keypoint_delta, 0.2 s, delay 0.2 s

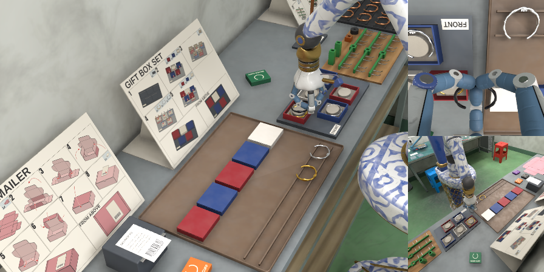R 256 1079 1426, 6 100 -3, -87 4 -49, 3, tips 0 -10 132, 8 4 132, -9 5 132. Base. Camera 1172, -4 63 77, 100 6 0

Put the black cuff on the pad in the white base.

R534501600496500500504500504t500502499i496499497m504497497 B500500500
